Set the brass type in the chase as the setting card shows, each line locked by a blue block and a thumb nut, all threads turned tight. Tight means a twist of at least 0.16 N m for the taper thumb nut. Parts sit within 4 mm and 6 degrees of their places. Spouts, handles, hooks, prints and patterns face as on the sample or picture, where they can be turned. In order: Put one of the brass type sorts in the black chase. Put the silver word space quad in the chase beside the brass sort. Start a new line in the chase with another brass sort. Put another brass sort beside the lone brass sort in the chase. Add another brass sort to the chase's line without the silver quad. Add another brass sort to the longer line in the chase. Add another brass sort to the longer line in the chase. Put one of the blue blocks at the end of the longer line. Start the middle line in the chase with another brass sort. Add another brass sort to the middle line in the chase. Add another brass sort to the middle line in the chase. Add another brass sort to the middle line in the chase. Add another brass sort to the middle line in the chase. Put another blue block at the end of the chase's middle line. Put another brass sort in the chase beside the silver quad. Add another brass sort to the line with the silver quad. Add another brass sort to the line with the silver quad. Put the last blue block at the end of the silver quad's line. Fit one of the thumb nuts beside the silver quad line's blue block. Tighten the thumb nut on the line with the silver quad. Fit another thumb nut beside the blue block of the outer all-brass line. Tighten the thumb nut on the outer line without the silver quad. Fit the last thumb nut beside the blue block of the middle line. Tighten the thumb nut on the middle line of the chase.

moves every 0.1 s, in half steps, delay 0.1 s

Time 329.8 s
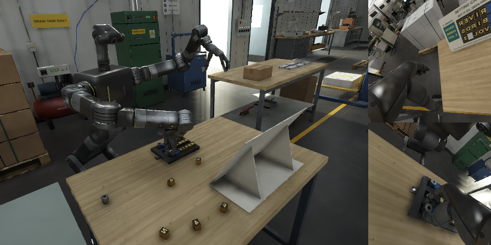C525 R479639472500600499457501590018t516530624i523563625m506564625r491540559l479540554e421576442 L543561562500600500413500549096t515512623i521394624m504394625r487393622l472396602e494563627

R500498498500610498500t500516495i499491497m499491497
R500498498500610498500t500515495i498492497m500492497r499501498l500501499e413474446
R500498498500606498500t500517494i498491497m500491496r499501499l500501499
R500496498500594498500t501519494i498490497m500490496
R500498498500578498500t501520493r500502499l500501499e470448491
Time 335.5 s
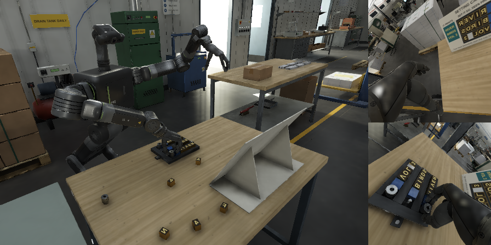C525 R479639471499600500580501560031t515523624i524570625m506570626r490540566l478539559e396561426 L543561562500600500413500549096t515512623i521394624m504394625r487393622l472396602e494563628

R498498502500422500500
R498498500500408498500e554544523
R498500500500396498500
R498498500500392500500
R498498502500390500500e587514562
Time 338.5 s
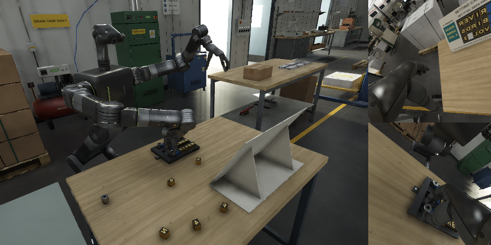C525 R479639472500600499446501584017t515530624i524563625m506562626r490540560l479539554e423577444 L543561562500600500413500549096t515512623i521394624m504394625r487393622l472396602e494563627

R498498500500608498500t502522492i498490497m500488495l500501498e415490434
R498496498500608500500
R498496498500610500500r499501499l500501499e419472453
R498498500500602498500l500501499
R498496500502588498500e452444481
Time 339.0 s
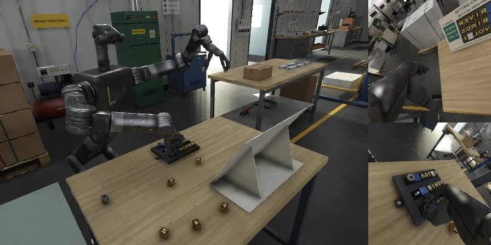C525 R479639472499600499543502590017t516531624i524563625m506562626r490541557l479541552e402573428 L543561562500600500413500549096t515512623i521394624m504394625r487393622l472396602e494563628

R500496500500576498500t501522492r500501499l500501499
R500498500500568500500
R500496502500556500500e508426520
R500496500500548500500e516434524
R498498500500544500500e512458518
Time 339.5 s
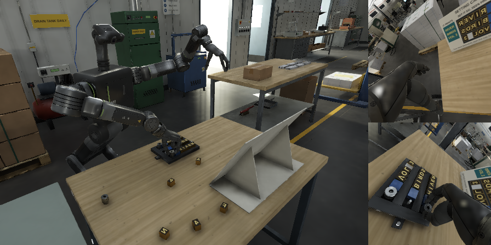C525 R479639472499600500588501548017t516531624i524563625m506562626r490542556l478542551e397556428 L543561562500600500413500549096t515512623i521394624m504394625r487393622l472396602e494562628

R498498502500544500500e500492502
R498498502500552500500e492530486
R498498502500566500500e492566480
R500498500500578500500e504574484
R500496498500592500500
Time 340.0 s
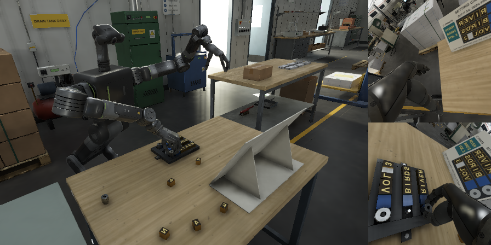C525 R479639472499600500600501500017t515531624i523563625m506562626r490542556l478542551e397557427 L543561562500600500413500549096t515512623i521394624m504394625r487393622l472396602e495563627

R500496500500602500500
R500498500498608500500e577512541
R500496498498610500500
R500496498498610500500e581510557
R500496498500612500500e577506563
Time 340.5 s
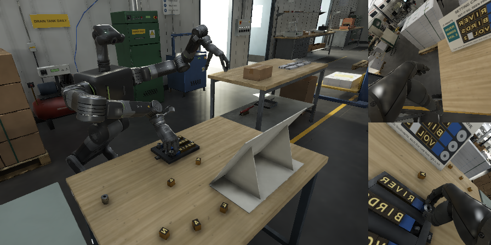C525 R479639472500600501559501419017t515530624i523562625m506562626r490542556l478542551e411566434 L543561562500600500413500549096t515512623i521394624m504394625r487393622l472396602e495563627

R500496498500612500500
R498496498500610502500e557512557
R498496500500598502500e547500553
R498496500500584502500e535500543
R498496500500554500500
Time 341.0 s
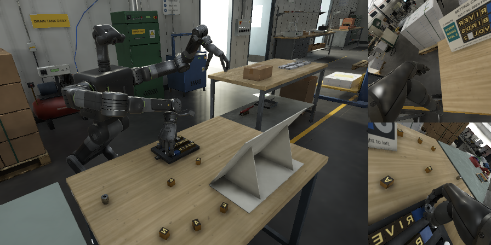C525 R479639472501600500468500405017t513530624i523562625m506562626r490542556l478542551e428568449 L543561562500600500413500549096t515512623i521394624m504394625r487393622l472396602e495563627

hold
R498496500502506500500t505523492i499492497r500501499
Re502494504
hold
hold
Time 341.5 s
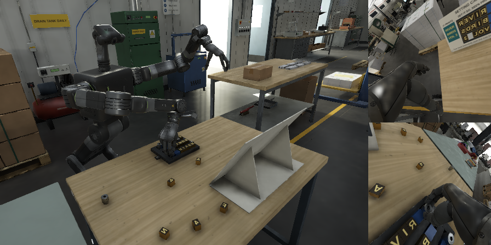C525 R479639472501600500452500412017t514530624i524562625m506562626r490543556l478542551e430568452 L543561562500600500413500549096t515512623i521394624m504394625r487393622l472396602e495563627

R498496498t504521493m499489495
R498494498t501509498i499496499m500495498
Rt499500500i500501500m501500500
R498496498502496500500t500499500m500501500
R498498500502472500500t500499500i500502500m500502500
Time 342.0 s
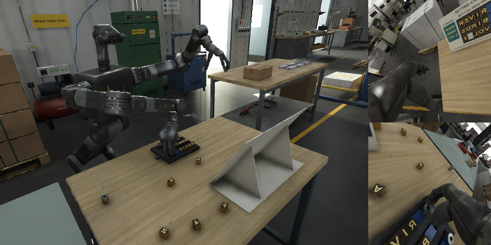C525 R479639472501600500452500412020t514528625i524563625m507563626r490543556l478542551e430568452 L543561562500600500413500549096t515512623i521394624m504394625r487393622l472396602e495563627

R498498500500442502500t500499500i500503500m500502500
R498498498500416502500t500497500i500504500m500504500e473472471
R498498500502400500500t501495499i500505500m500506499r500498504l500498504
R496498500502392500500t501497499m500504499r500499503l500499503e447472449
R496498500500392500500t501499500r500498507l501498506
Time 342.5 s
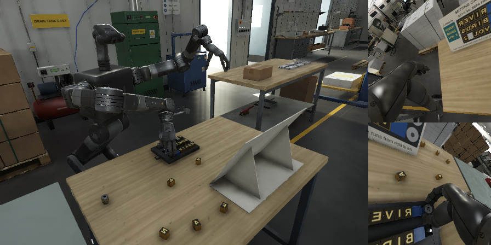C525 R479639472500600501518501402029t515524624i524568625m506569626r490541558l478540553e424563446 L543561562500600500413500549096t515512623i521394624m504394625r487393622l472396602e494563627

R496498500500392500500r500499504l501500503e431482445
R498498500500392500500l500500503e423484445
R498498500502392500500r500500502l500500502
R498498498502394498500r500500502e427494459
R496500498502408498500r500500502
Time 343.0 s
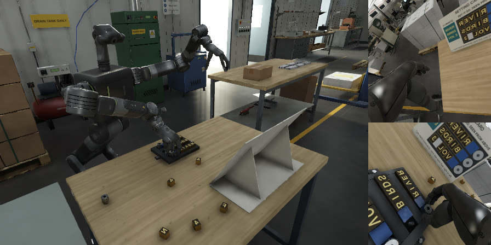C525 R479639472499600500593501463031t515524624i524570625m506570625r490540563l478540558e405558432 L543561562500600500413500549096t515512623i521394624m504394625r487393622l472396602e495563627

R498498498502420500500r500500502l500500501e468476489 Le500498500
R498498498502428500500e488460506
R500496498500440498500
R500498498500450498500
R502496498500456500500l501499501e494524490
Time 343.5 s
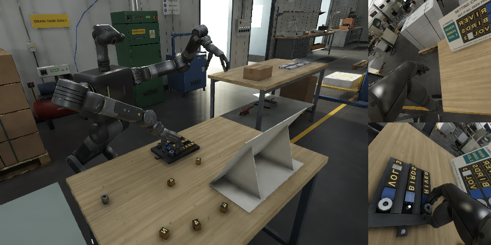C525 R479639472499600500595501530031t515524624i524570625m506570625r490540566l478540559e398551430 L543561562500600500413500549096t515512623i521394624m504394625r487393622l472396602e495563627

R500496498500456500500
R496500500500454500500
R496498500500444500500
R496498500500432500500
R498498500502426498500e520560502
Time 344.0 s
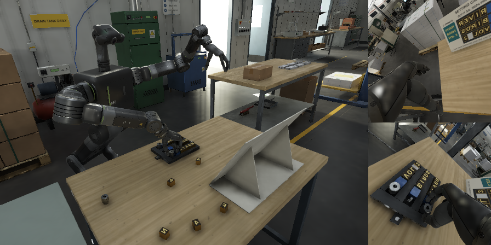C525 R479639472499600499572502569031t515524624i524570625m506570625r490540566l479539560e396563426 L543561562500600500413500549096t515512623i521394624m504394625r487393622l472396602e495563627

R498500502502412500500
R498498502500400500500e567538533
R498498502500392498500
R498498500500390498500e587516558
R498500500498390500500
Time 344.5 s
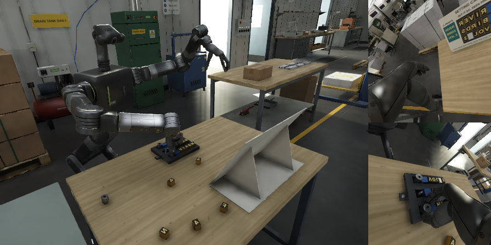C525 R479639472500600500493500600031t515524624i524570625m506570625r490540566l479539560e408575432 L543561562500600500413500549096t515512623i521394624m504394625r487393622l472396602e495563627

R498498500498390500500e585502574
R496498500498390500500
R496498498498394500500e563492569
R498498498498406500500
R498496496496424500500
